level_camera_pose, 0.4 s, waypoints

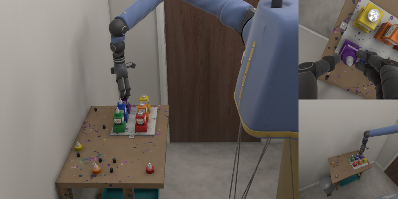R -192 824 1679, 1 100 0, 33 0 -94, 35, tips 0 -29 176, 15 28 178, -15 28 178. Base. Camera 946, -3 46 89, 100 6 0
R452706670501600500533500406035t500500500i500500500m500500500 B500500500

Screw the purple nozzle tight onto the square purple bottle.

R452706669500600500591500458035
